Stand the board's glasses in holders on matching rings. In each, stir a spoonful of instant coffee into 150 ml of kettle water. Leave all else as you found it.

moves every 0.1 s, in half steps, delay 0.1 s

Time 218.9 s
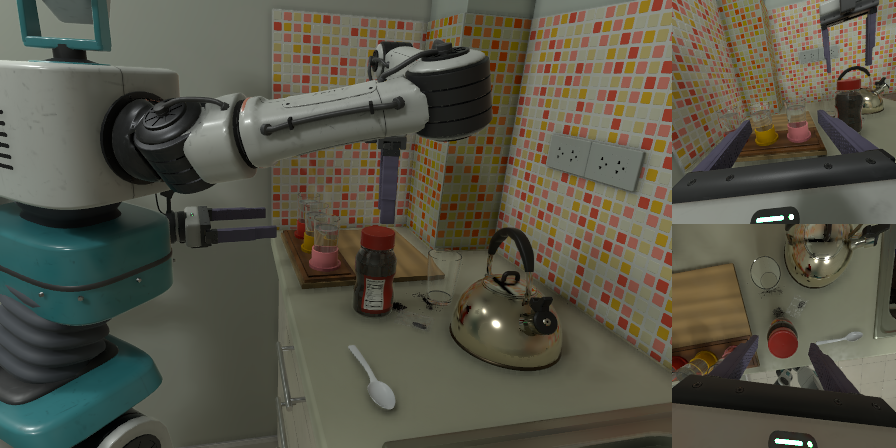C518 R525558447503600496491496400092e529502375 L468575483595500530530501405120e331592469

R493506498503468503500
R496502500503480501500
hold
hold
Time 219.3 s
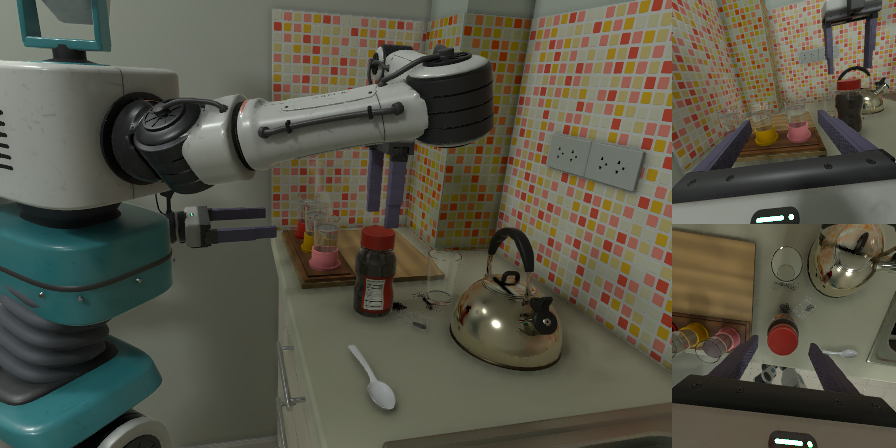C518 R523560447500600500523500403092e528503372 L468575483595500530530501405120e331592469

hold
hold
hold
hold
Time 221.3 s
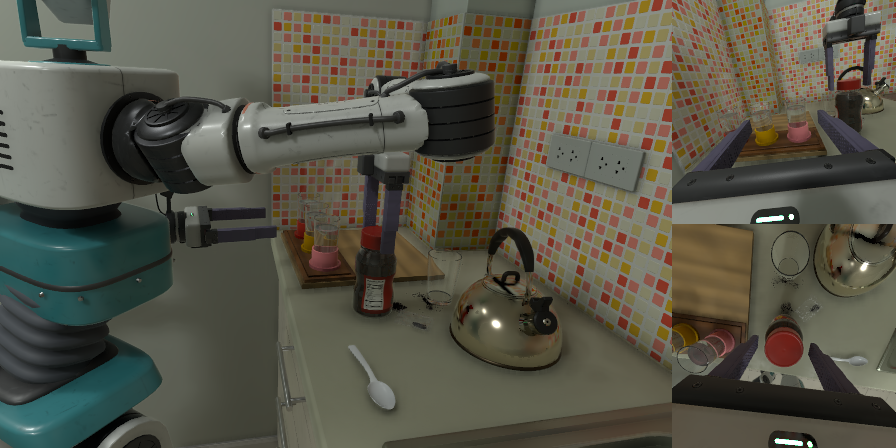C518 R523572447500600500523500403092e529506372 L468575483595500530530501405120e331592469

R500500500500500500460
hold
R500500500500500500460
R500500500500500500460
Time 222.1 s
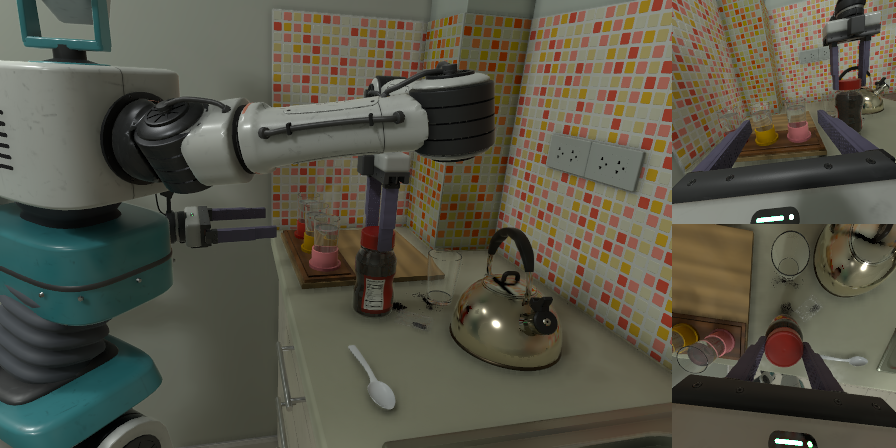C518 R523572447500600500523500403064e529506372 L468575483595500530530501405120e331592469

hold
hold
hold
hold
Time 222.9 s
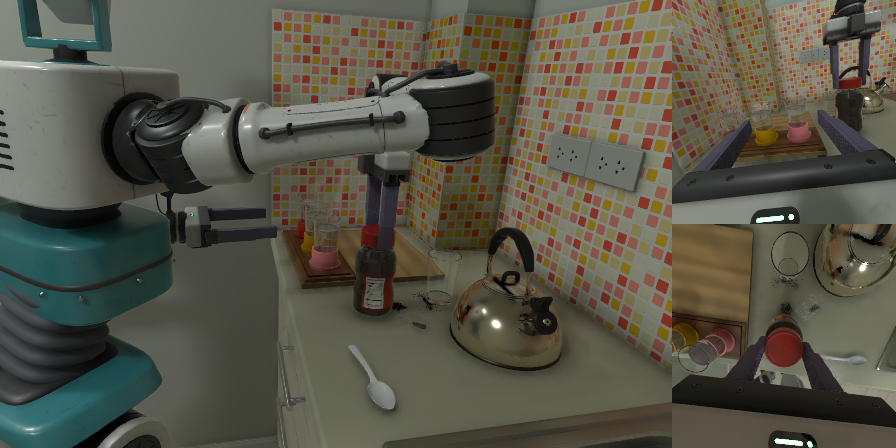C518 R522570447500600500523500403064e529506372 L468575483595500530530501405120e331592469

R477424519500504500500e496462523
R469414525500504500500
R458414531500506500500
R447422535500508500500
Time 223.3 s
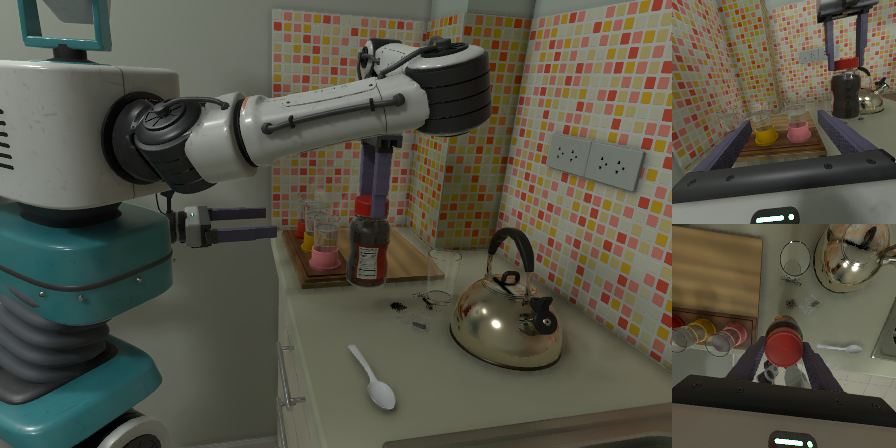C518 R519557450500600500521500402064e528499377 L468575483595500530530501405120e331592469

R436432539500508500500
R426444542502510499500e479448553
R421454545502512499500e474448557
R417458546500512500500e469450561
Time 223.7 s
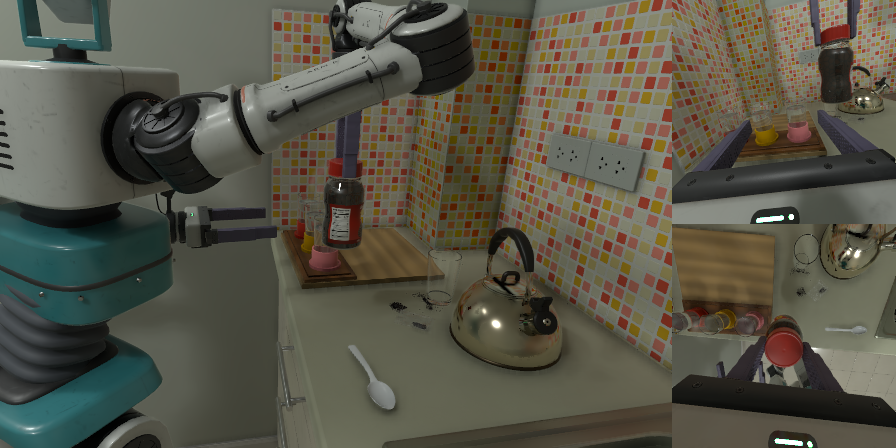C518 R504540459500600500514500401064e525488389 L468575483595500530530501405120e331592469

R416460549501510502500e464454565
R418462550501510502500e461458561
R418468548500510500500
R419478545502510499500
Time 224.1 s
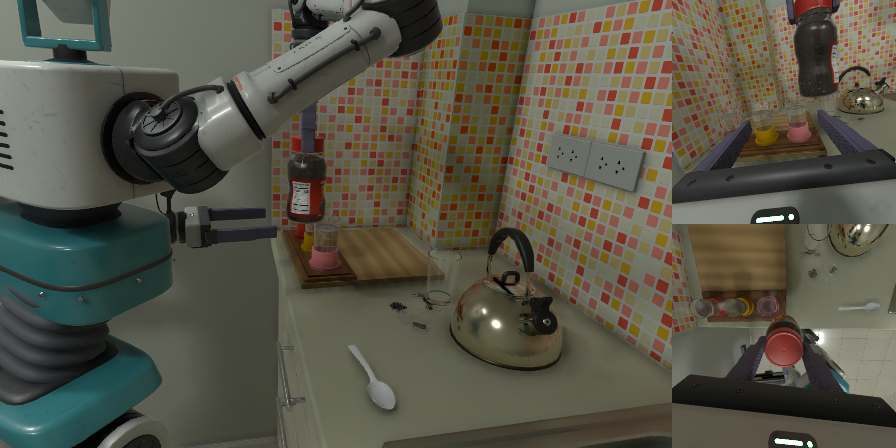C518 R485531470500600499505499400064e517477403 L468575483595500530530501405120e331592469

R424502541502510499500
R432530534501510502500
R446558522501508502500
R460578513501506502500
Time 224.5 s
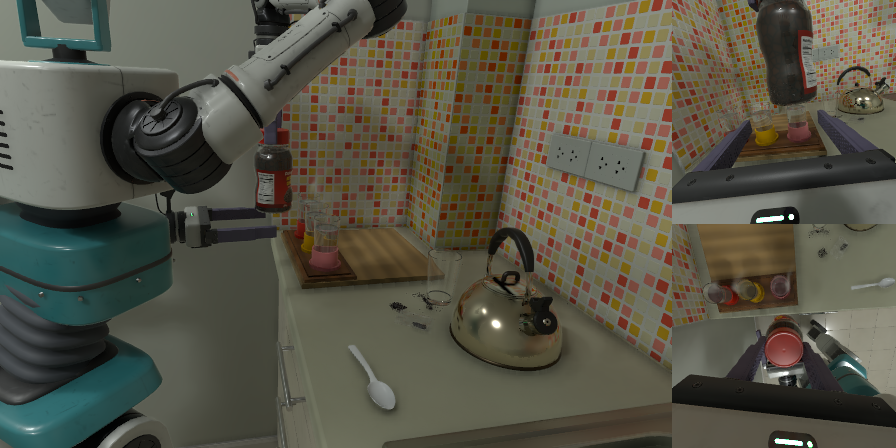C518 R468532479500600500497500400064e508473416 L468575483595500530530501405120e331592469

R472580506500504500500
R482572503500504500500
R487550500e500508513
R493530498e498502507
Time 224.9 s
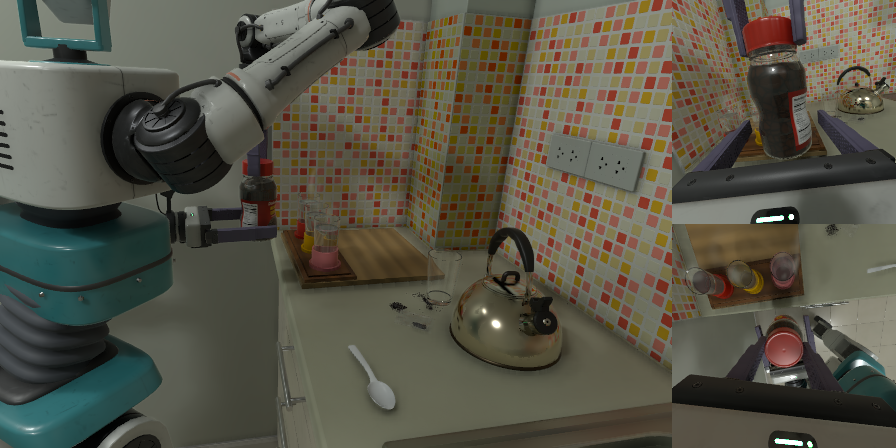C518 R461549481500600500493500400064e507477422 L468575483595500530530501405120e331592469

R497512499
hold
R500496500
hold
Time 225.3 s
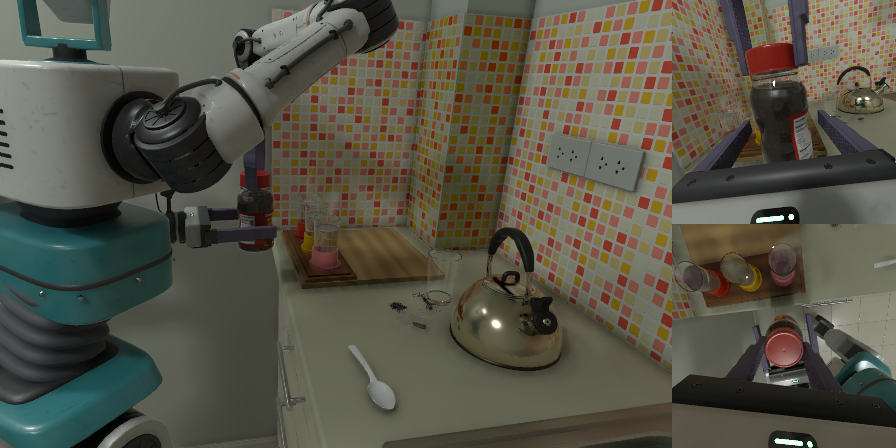C518 R460554481500600500493500400064e507477423 L468575483595500530530501405120e331592469

hold
hold
L500500500500500500460
L500500500500500500460
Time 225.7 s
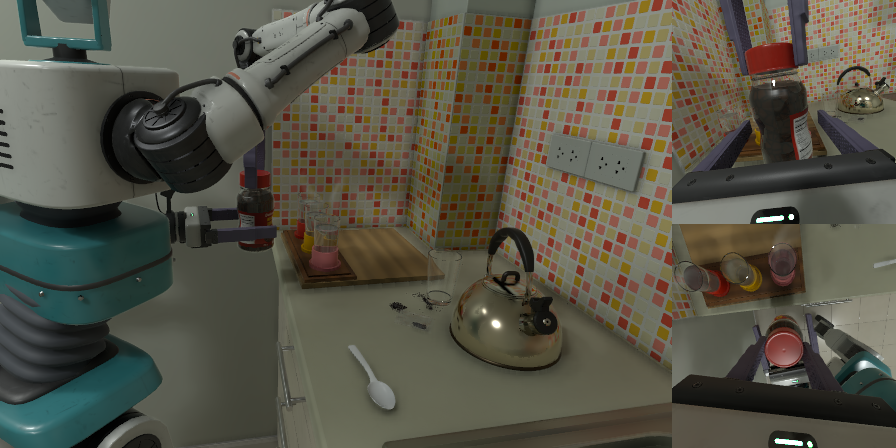C518 R460554481500600500493500400064e507477423 L468575483595500530530501405120e331592469

L500500500500500500460
hold
L500500500500500500460
L500500500500500500460
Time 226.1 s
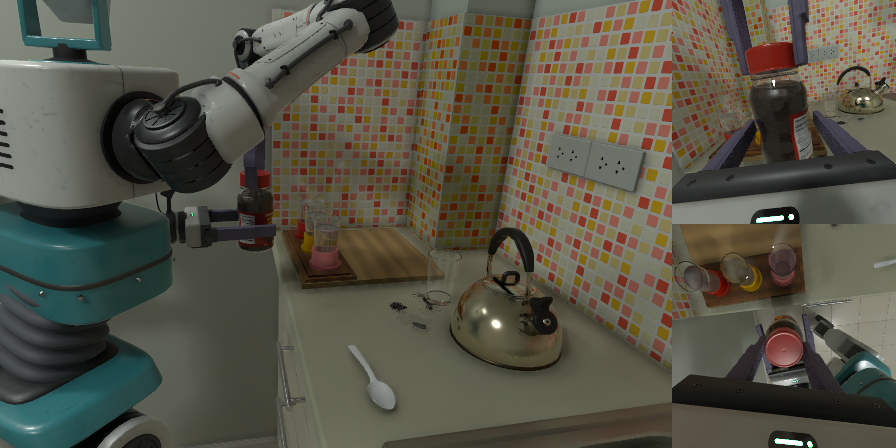C518 R460554481500600500493500400064e507477423 L468575483595500530530501405092e331592469

L500500500500500500460
L500500500500500500460
L500498500500500500460
L499498498500500500490
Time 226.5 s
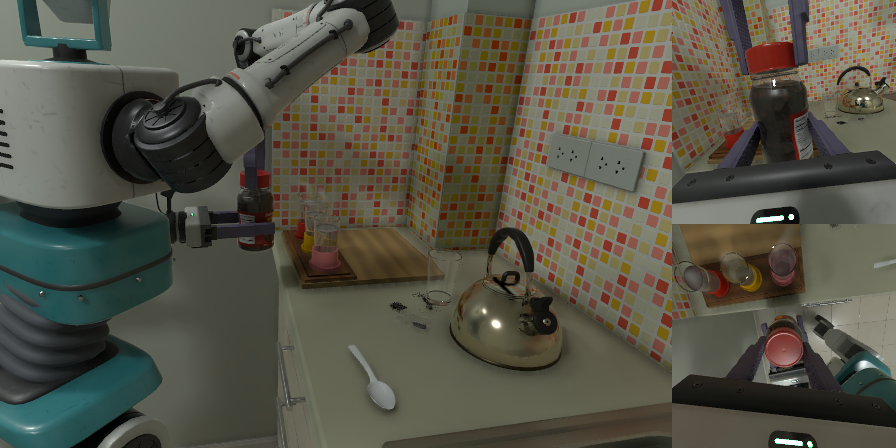C518 R460554481500600500493500400064e507477423 L468575483595500530530501405076e331592469

L499498498500500500490
L500500500500500500490
L500500500
hold
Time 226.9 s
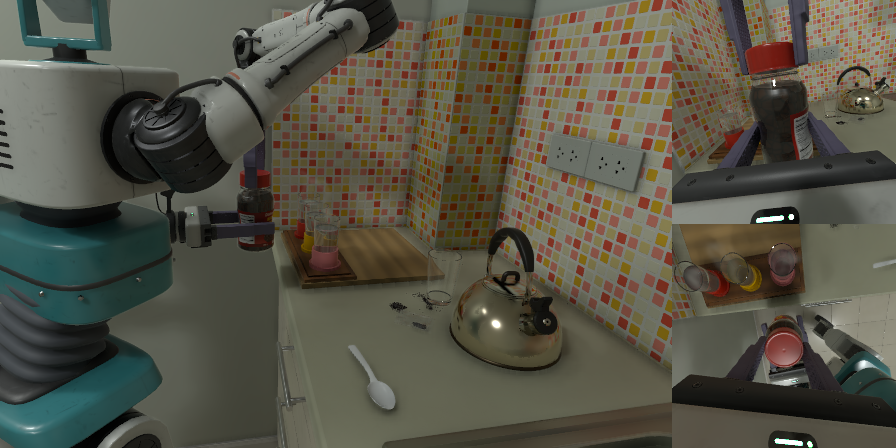C518 R460554481500600500493500400064e507477423 L468575483595500530530500405076e331592469

hold
hold
hold
R500498500500456500500
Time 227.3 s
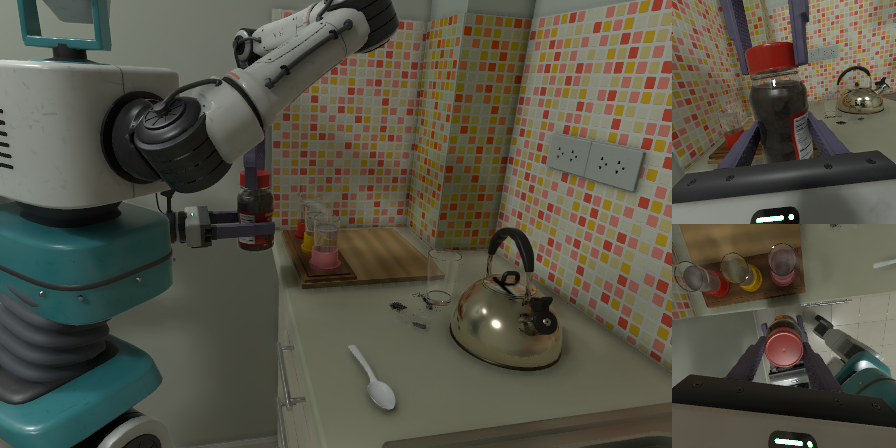C518 R460554481500600500493500400064e507477423 L468575483595500530530500405076e331592469

R500498500500412500500
R499498498500392500500
R500498500500390500500
R498498501500392500500
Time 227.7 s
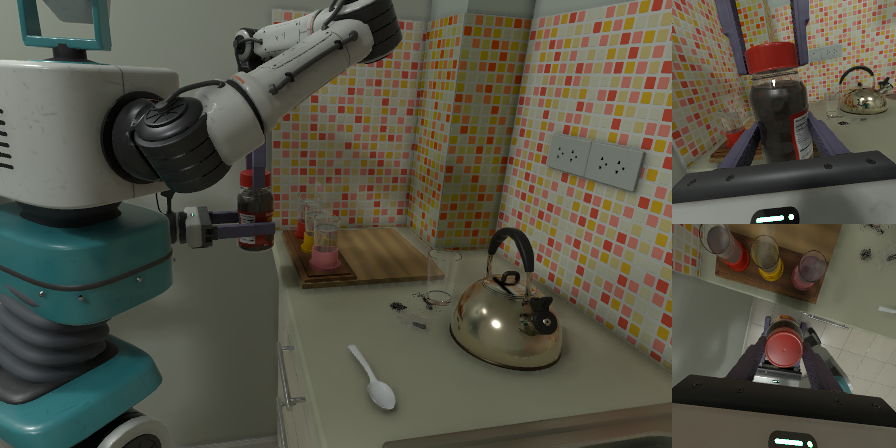C518 R460553481500600500534500406064e510481424 L468575483595500532532500405076e331592468

R500498500500396500500e508520505
R500496500500396500500
R500496500500394500500
R500498500500394500500
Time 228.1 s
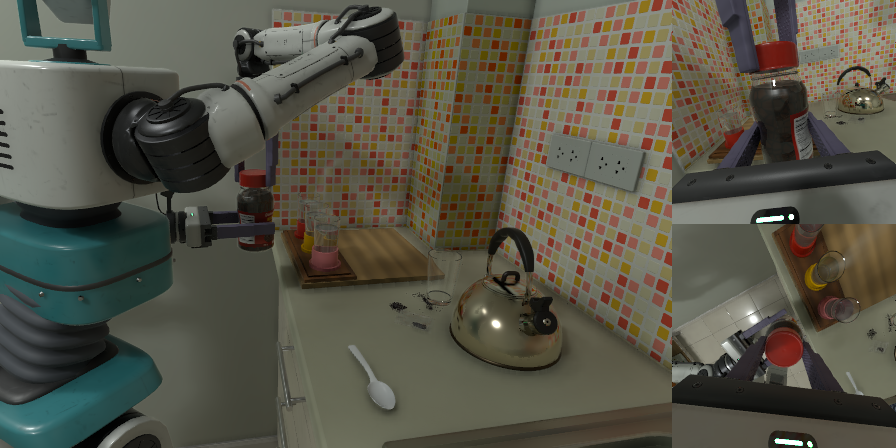C518 R460553481500600500595500470064e512487426 L468575483595500530530500405076e331592469

R500498500500396500500
R500498500500396500500e506518504
R500498500500396500500
R500496500500396500500
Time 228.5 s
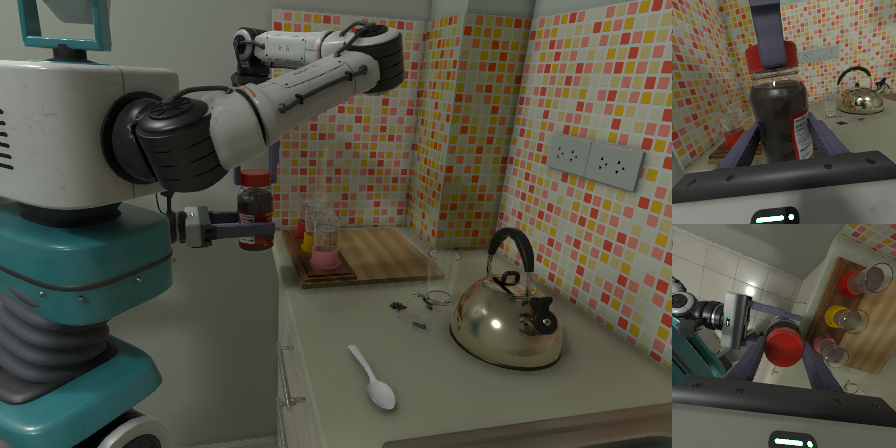C518 R460553481500600500588500548064e513492428 L468575483595500530530500405076e331592469

R500496500500394500500
R500498500500394500500e502516506
R498498501500396500500
R498496501500396500500
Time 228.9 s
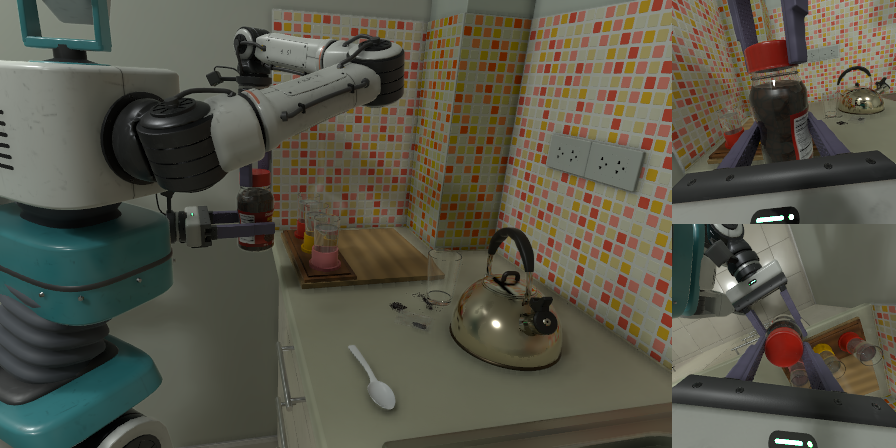C518 R460553481500600500526500597064e514496429 L468575483595500530530500405076e331592469

R498496501500394500500
R500498500500394500500e503514503
R500498500500396500500
R500496500500396500500e503508501
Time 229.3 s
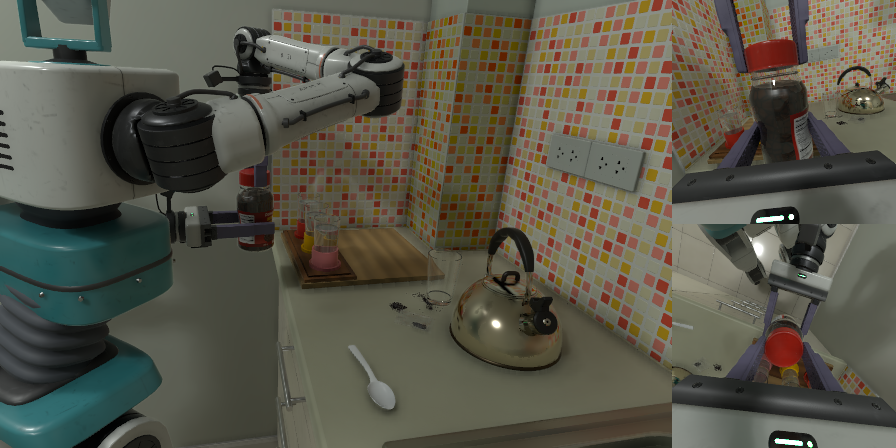C518 R460553481500600500448500585064e514500431 L468575483595500530530500405076e331592469

R500498500500396500500e500492496
R500496500500396500500
R499496498500394500500
R500498500500394500500e501512504
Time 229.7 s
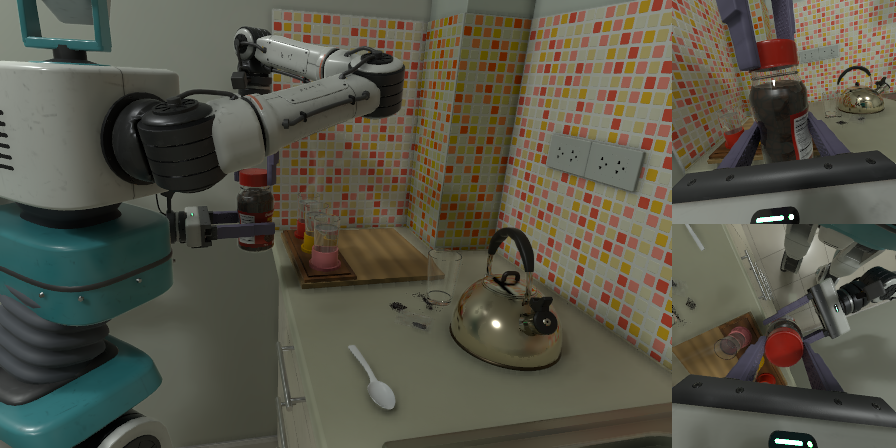C518 R460553481500600500403500522064e514501431 L468575483595500530530501405076e331592469

R500498500500402500500
R499500498500440500500
R497500499500480500500
R500500500
